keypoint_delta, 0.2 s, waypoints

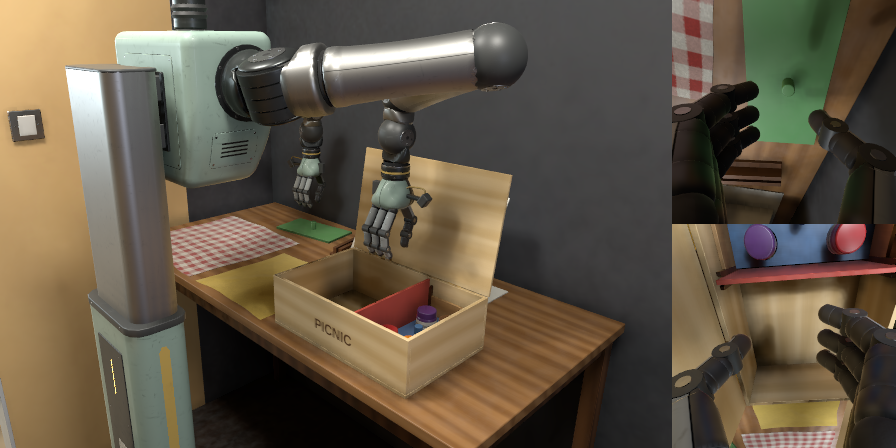R 122 424 1113, 0 100 -2, -72 -2 -69, 60, tips 0 -39 145, 23 38 147, 0 38 147, -23 38 146. L -82 524 1800, -1 100 -1, 62 1 78, 44, tips 0 32 145, 23 -30 147, 0 -30 147, -23 -29 146. Base. Camera 1437, 0 32 95, 100 0 0

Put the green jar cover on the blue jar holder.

R500500500503500503497500497t500500500i500500500m500500500r500500500 L502503503498499499503500506t500500500i500500500m500500501r500500500 B500500500
